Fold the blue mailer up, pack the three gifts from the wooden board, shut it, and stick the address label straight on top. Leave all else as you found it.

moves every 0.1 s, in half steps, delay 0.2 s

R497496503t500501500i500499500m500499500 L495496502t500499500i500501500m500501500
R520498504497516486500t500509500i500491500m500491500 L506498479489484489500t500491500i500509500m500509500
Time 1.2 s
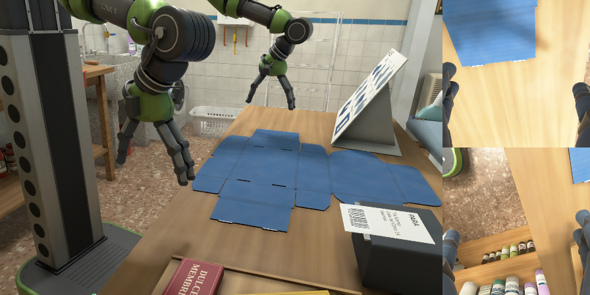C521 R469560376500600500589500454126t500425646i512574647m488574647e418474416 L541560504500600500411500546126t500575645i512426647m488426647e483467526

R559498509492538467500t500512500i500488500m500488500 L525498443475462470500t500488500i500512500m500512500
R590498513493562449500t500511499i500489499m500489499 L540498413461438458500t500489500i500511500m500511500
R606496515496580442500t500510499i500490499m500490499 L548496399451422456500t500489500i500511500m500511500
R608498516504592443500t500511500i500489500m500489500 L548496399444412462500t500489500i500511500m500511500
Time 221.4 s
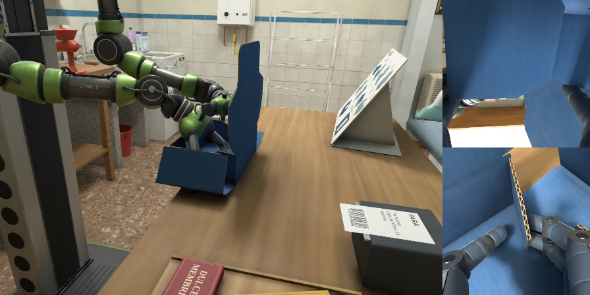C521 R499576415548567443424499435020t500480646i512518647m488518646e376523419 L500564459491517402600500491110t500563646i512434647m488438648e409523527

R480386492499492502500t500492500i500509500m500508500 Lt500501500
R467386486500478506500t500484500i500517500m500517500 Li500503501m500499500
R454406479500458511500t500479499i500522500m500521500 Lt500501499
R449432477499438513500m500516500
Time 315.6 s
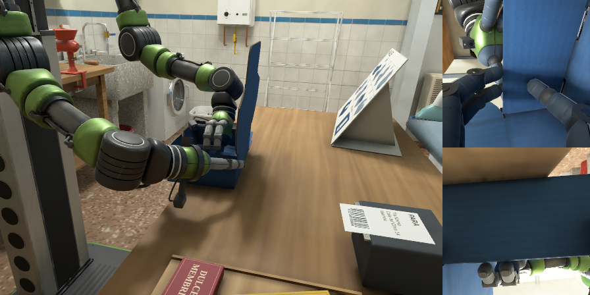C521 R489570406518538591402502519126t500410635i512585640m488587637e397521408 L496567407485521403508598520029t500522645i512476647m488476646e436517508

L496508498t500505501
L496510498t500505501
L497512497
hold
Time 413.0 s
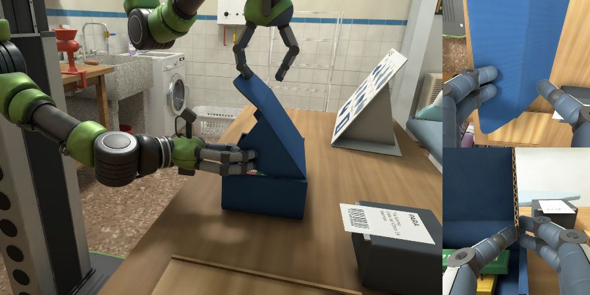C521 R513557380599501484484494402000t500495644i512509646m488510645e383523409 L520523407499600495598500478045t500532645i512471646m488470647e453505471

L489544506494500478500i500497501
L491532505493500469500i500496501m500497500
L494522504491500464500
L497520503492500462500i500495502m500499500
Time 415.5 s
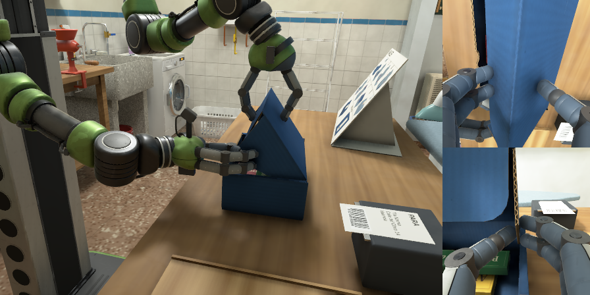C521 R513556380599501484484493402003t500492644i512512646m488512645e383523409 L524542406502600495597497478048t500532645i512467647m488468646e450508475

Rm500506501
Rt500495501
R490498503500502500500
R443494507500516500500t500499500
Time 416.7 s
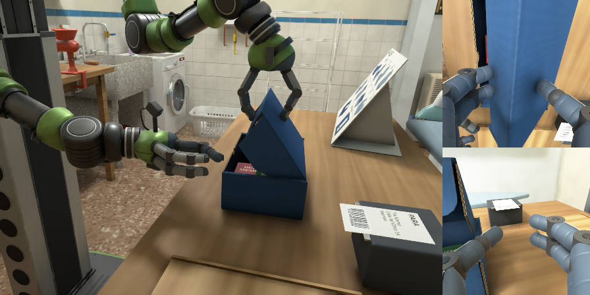C521 R494554370586501449449493414029t500476645i512523646m488523646e365519417 L524542406502600495597497478047t500532645i512467647m488469646e450508475

hold
Li500502500m500503500
R502490486493496506500t500501500 L492506503499500493500t500498500
R509476456481490516500t500507498i500496499m500496499 L483516506496500483500i500501500m500502500
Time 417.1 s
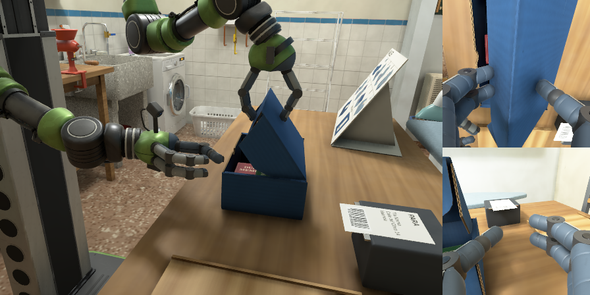C521 R494554370585501448448493415029t500476645i512523646m488523646e365519417 L524542406502600495598497478046t500531645i512468647m488469646e450508475

R521466433468484526500t500504500i500497500m500497500 L473526508494498472500
R547474437450476538500t500506498i500496499m500496499 L470532509493498465500
R575488453435468547500t500512496i500490498m500491498 L471534508492500462500
R598500471424462549500t500501500i500499500m500499500 L473538508490500461500
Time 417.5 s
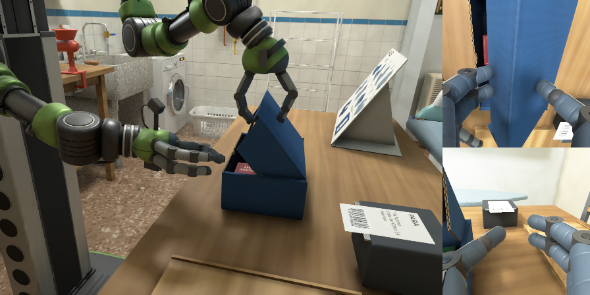C521 R496551364588502453454481413023t500481645i512520646m488520646e369520418 L522544406510599493597489478047t500532645i512467647m488468646e446512478

R607504481417458544500t500505499i500496499m500496499 L475540507491500459500i500502500
R610506489414454536500t500492503i500504502m500504502 L477542508491500459500t500496499m500503499
R601504491420456528500t500494502 L480538507492500462500
R567502495448470517500 L487526505
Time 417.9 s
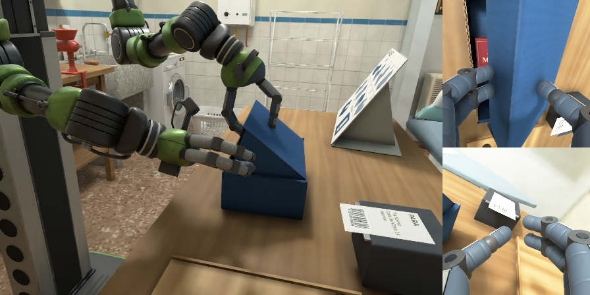C521 R512550357595510470483436425013t500486643i512516645m488516645e385523409 L518550407533594488592465480047t500532645i512467647m488468646e435518487

R530498499 L492514503496502488500m500504500
R506498502 L497504503t500496500i500503500
Lm500505500
R499498502500500500500 Lt500495499
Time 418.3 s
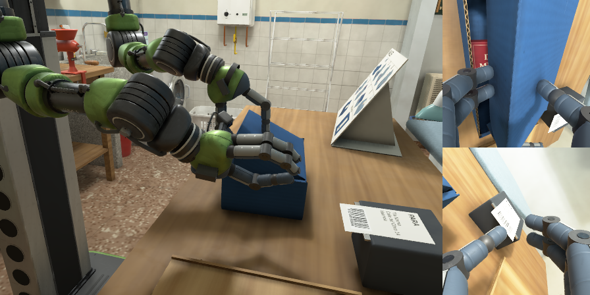C521 R525551356598514485505413452021t500480645i512519647m488519647e398523400 L516555408548587485585450482047t500531645i512467647m488468646e429520493

R499498502 Lt500496499m500503499
R508502501491496501500 L497500503501498503500t500497500i500501500m500502500
R537510494467480502500 L487504505504498512500t500499500m500501500
R563526483440466504500 L477508508507500526500t500501500i500499500m500499500
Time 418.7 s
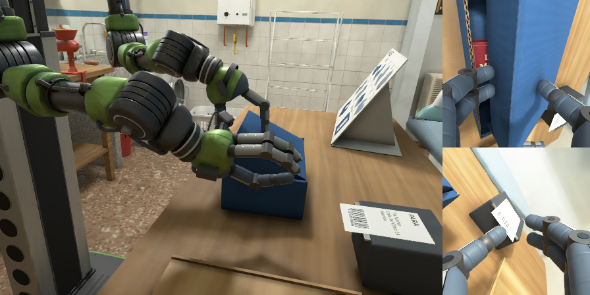C521 R526551356598515485506412452021t500480645i512519647m488519647e398523400 L516555408548586484584449481047t500532645i512468647m488469646e429520493

R560558468432462503500 L477510508509500541500t500501500i500498500m500498500
R539578464440468499500 L481510505511500552500t500501500i500497500m500497500
R514562471463480500500 L486512503511500552500t500501500i500496500m500496500
R501530487 L488512502510500549500t500502500m500496500
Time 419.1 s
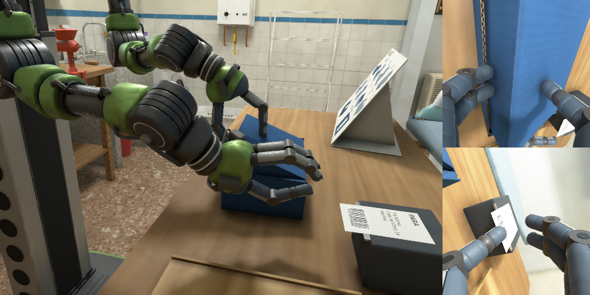C521 R534556354599513497512403480021t500480645i512519647m488519647e407521395 L513556409537592487590461480053t500537646i512466647m488467647e430520492

R496506498496498500500 L490514503509502542500m500497500
L494514504507500535500i500499499m500498500
L497516503505500526500
R499498502 L501518503503500519500t500497499
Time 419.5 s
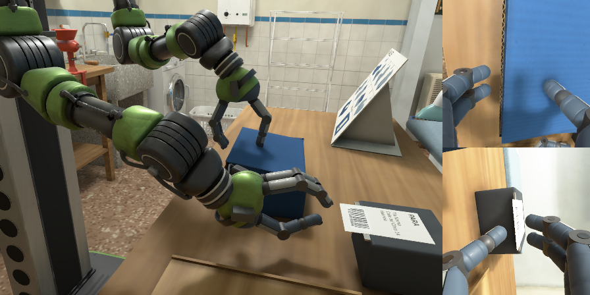C521 R536564350599513504513401497021t500480645i512519647m488519647e411519392 L511559409508600494597491479061t500541646i512463647m488463646e437516485

hold
L497510503t500497500
hold
hold
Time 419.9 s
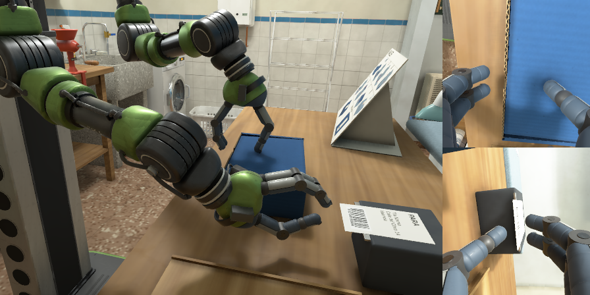C521 R536564350599513504513401497021t500480645i512519647m488519647e411519392 L511561409496600496598503478061t500540645i512462646m488463646e442514482

Lt500497501
Lt500496501
hold
R503498499 L497504503t500496501
R519502495 L497484503
R534506490 L503458508501500503500t500493500i500505500m500505500
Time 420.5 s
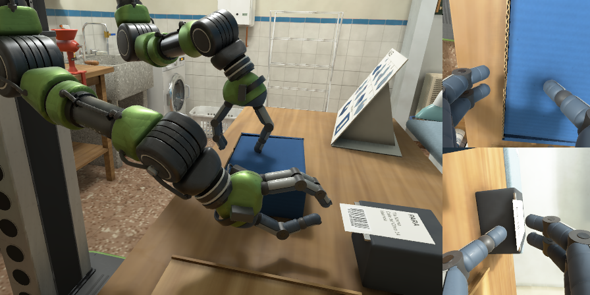C521 R536564350599513504513401497021t500480645i512519647m488519647e412519392 L511561409496600496598503478061t500540645i512462646m488463646e441514482

R539504490 L533434531501500498500t500487500i500512500m500512500
R533502492 L562422555499500491500t500487499i500512500m500512500
R529498497 L580420574500500489500t500487500i500512500m500512500
R525498497499502502500 L585420578499498487500t500488500i500512500m500512500
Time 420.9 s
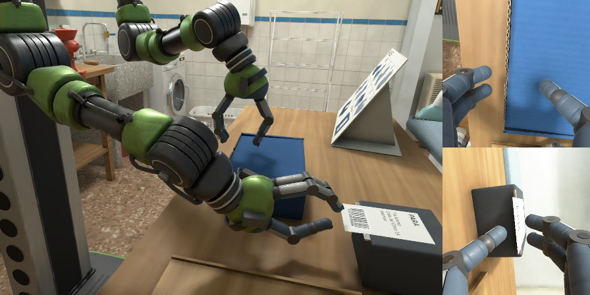C521 R541565348599513504513401497021t500480645i512519647m488519647e416518389 L512555410496600497598503478050t500533646i512466646m488467647e442514482

R515496500 L587420579501498487500t500495500i500512500m500512500
R506498500t500504500i500495500m500495500 L578428573501500487500t500495500i500505500m500505500
L553450550502500490500t500496500i500505500m500504500
Rt500504500i500494500m500495500 L524474525t500495499i500502499m500502499
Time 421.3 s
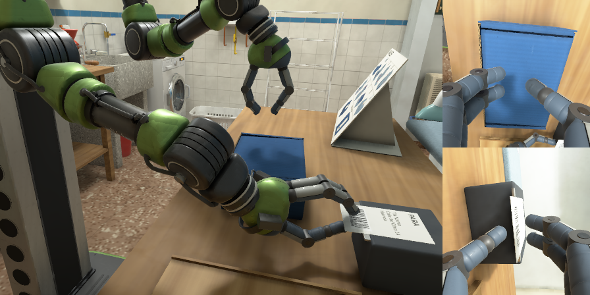C521 R546565347599513503514401497021t500480645i512519647m488519647e421516387 L527541423503600496598497479020t500519646i512481647m488482647e447513484

Rt500504500i500494500m500495500 Lt500499500i500501500m500501500
Rt500504500i500494500m500495500 Li500501500m500501500
Rt500504500i500494500m500495500 L497500501
Rt500504500i500494500m500495500
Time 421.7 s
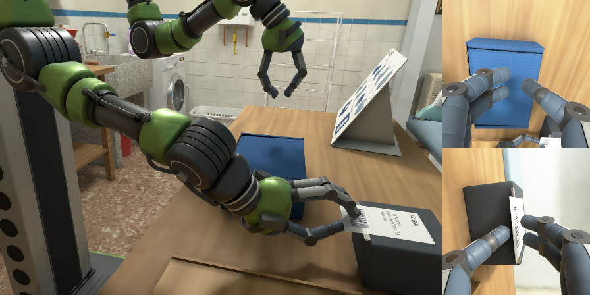C521 R546565347599514503514401497011t500485645i512513647m488513647e421515387 L534535429507600497597493479013t500515645i512485646m488485646e450512485

Rt500504501i500495500m500495500
Rt500504501m500495500
Rt500505500
Rt500503498i500496498m500497498
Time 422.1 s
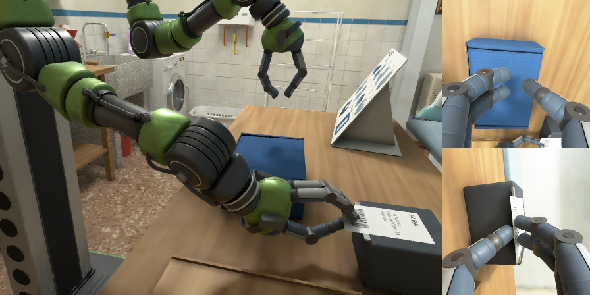C521 R546565347599514503514401497000t500490645i512506647m488508647e421515387 L534535429507600497597493479013t500516646i512486646m488486647e450512485

Rt500507496i500492496m500494497
Rt500510494i500489495m500491495
Ri500491496
R497496503t500510495i500490496
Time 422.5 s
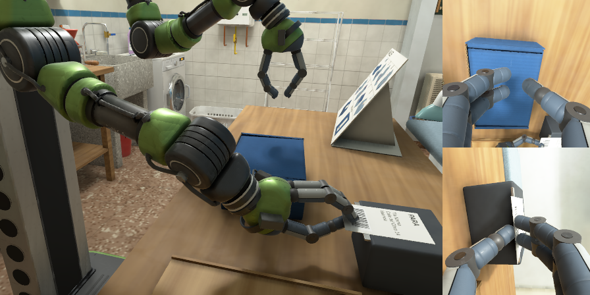C521 R546565347599514503514401497000t500491646i512506647m488506647e421515387 L534535429507600497597493479013t500516646i512486646m488486647e450512485

R490490504m500492497
R483474504
R483434504499498497500m500493497
R490390504499498493500
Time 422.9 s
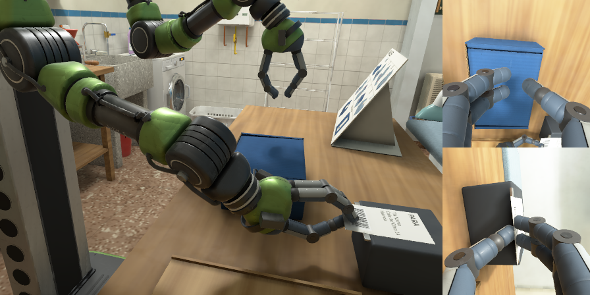C521 R546564347599514503514401497000t500492645i512505647m488505646e421516387 L534535429507600497597493479013t500516646i512486646m488486647e450512485

R494366510497496490500t500509496
R488370525496496488500
R471410561496496488500
R454452598496496488500
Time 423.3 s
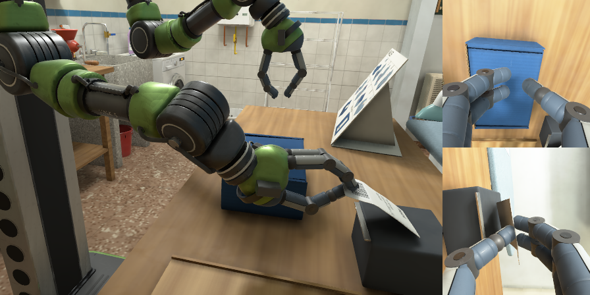C521 R544549348599511504511401497000t500492645i512504647m488506646e416518389 L534535429507600497597493479013t500516646i512486646m488486647e450512485

R441484623
R436496631499498493500
R436502631
R436504631
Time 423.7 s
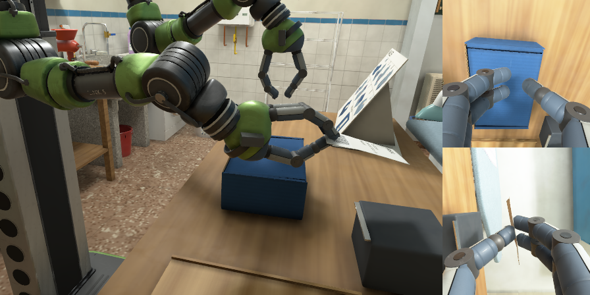C521 R537537362600505506505400500000t500492645i512504647m488506646e405521398 L535535429507600497597493479013t500516646i512486646m488486647e450512485

R438504630
R438504630
R436506630
R440504620
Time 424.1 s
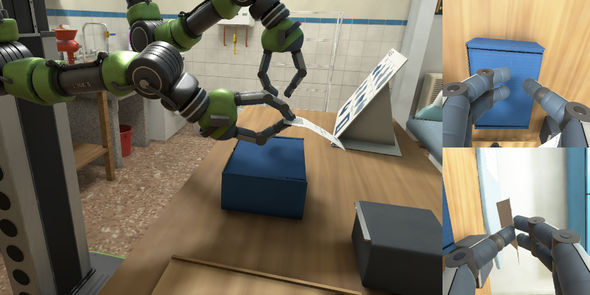C521 R526538385600504506504400500000t500492645i512504647m488506646e388523406 L534535429507600497597493479013t500516646i512486646m488486647e450512485

R459502580
R480500539
hold
hold
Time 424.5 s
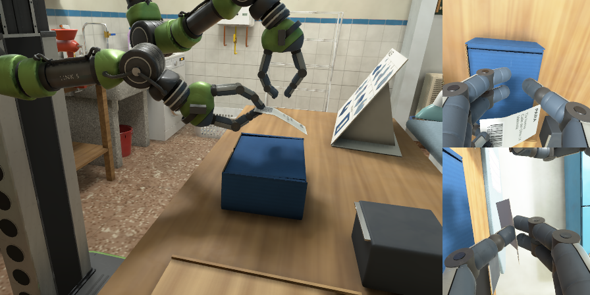C521 R517539406600504506504400500000t500492645i512504647m488506646e375522406 L534535429507600497597493479013t500516646i512486646m488486647e451512485

hold
R495522502507498509500 L507508477
R492546503513498516500 L514520454499500502500
R490564503517498522500 L522528436
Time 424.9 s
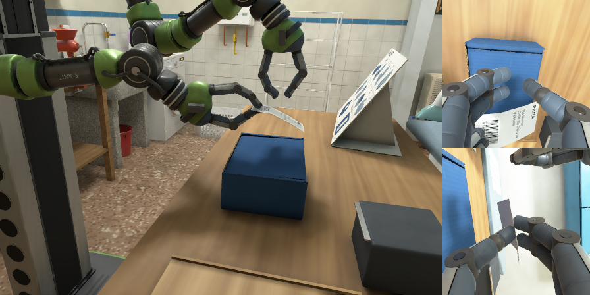C521 R516539407600503506503400500000t500492645i512504647m488506646e375522406 L535535429507600497597493479013t500516646i512486646m488486647e451512485

R493566501518498525500 L524532430499500502500
R493550501515498528500 L524532430499500502500
R495532502509498530500 L520534430499500502500
R495520502505498530500 L514540439499500502500
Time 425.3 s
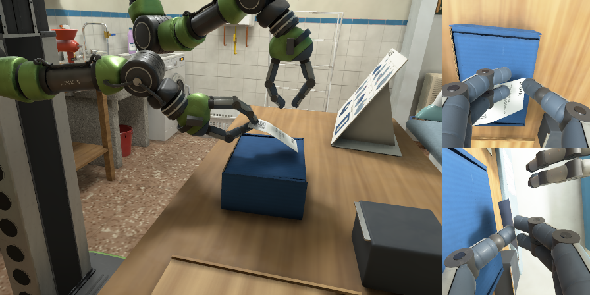C521 R515549407599514508515402491000t500492645i512504647m488506646e376522407 L538540420506600497598494479013t500516646i512486646m488486647e455508479

R495516502505498530500 L505548446
R497514501506498528500 L495558455499500502500
R497514501506498528500t500508497m500492496 L488562465
R499510502505498519500 L489544478
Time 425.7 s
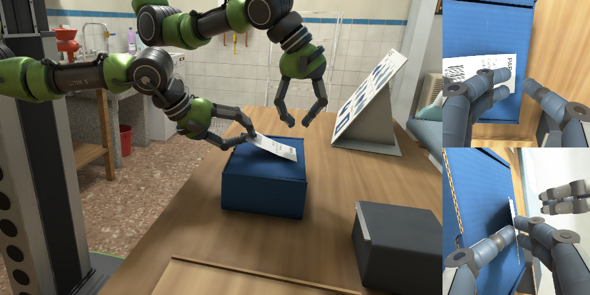C521 R514555407594531510532406486000t500492645i512504647m488506646e381523406 L541547408504600497598496479013t500516646i512486646m488486647e459503472

hold
L496504498
hold
hold
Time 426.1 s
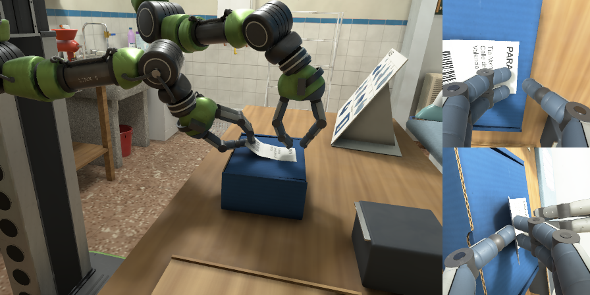C521 R514557407590543512544412484000t500492645i512504647m488505646e386523406 L540556403503600497598496479013t500516646i512486646m488486647e459501469

hold
hold
L498498504
hold
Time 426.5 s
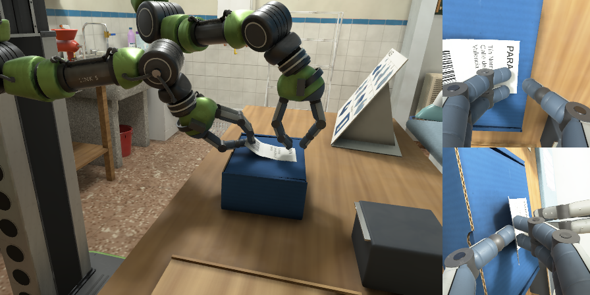C521 R514557407590543513544412484000t500492645i512504647m488505646e386523406 L540556402503600497598496479013t500516646i512486646m488486647e459501469

L498498504
hold
hold
L500510506
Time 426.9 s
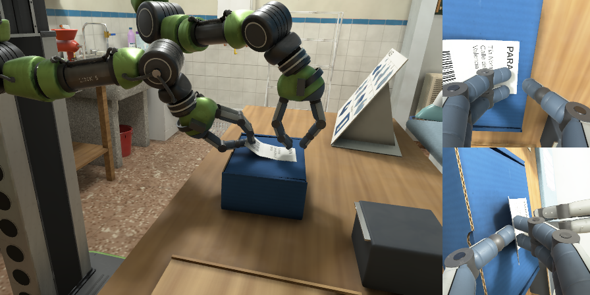C521 R514557407590543513544412484000t500492645i512504647m488505646e386523406 L540556403503600497598496479013t500516646i512486646m488486647e459501470

L500520511
L500530511
L500530506
L498520504
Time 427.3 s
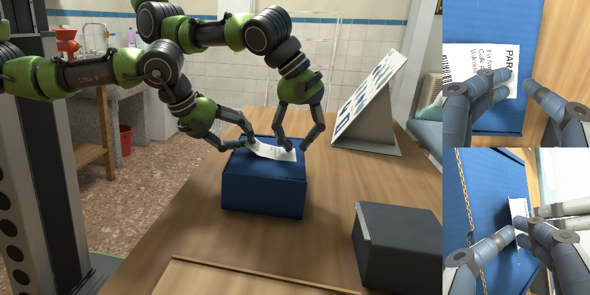C521 R514557407590543513544412484000t500492645i512504647m488505646e386523406 L540558404503600497598496479013t500516646i512486646m488486647e459501470

L497512503
R501500503
Lt500499500
Li500499502
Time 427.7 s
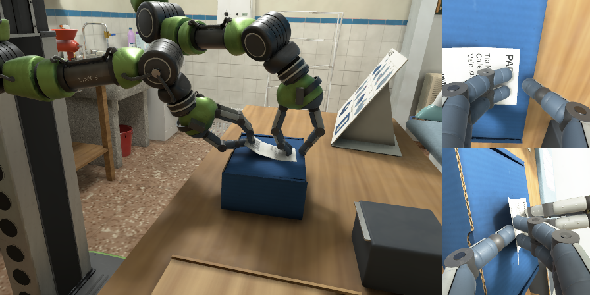C521 R514557407590542512544412484000t500492645i512504647m488505646e386523406 L540560404504600497598496479012t500516646i512487646m488486646e459501470

Rt500506498i500493497m500494498
Rt500502499i500498499m500498499 Li500498502m500499501
Rt500499500i500501500m500501500
Rt500498500i500502500m500502500
Rt500496500i500503500m500503500
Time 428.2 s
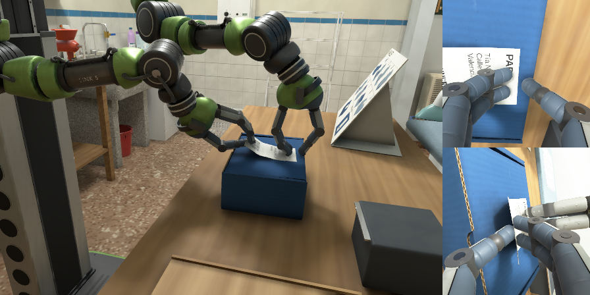C521 R514557407590543513544412484000t500491645i512504647m488506646e386523406 L540560404503600497598496479011t500515646i512487646m488486646e460501470

Rt500495500i500505500m500505500
Rt500492500i500509500m500507500 Li500497503
Rt500492501 Lm500499502
Rt500493501
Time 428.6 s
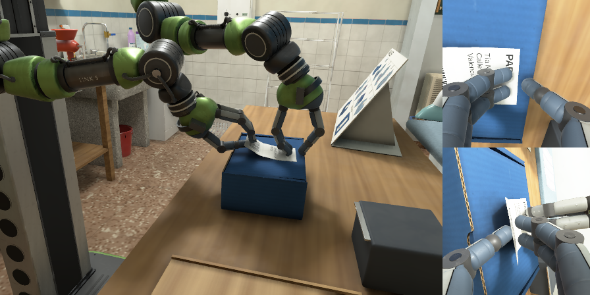C521 R514557407590543513544412484004t500488645i512508647m488510646e386523406 L540560404503600497598496479011t500515646i512487646m488486646e460501470

Rt500495501
R499498502499498502500t500493500i500504499m500504500 Li500496502m500498501
R501496503497496507500
R504494502494492515500t500494500i500503500
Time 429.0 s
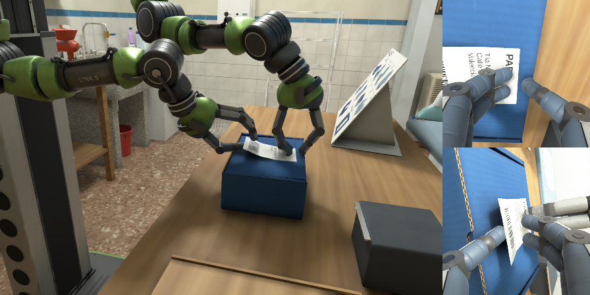C521 R514557407590543513544412484017t500481645i512515647m488514646e386523406 L540560404503600497598496479011t500515646i512487647m488487647e460501470

R506492500492488520500 Lm500499500
R507490499493486523500t500493500i500506500m500506500 L497512503m500499500
R507492499496482526500i500505500 Li500496502
R506494500499482528500t500493500i500507500m500507500
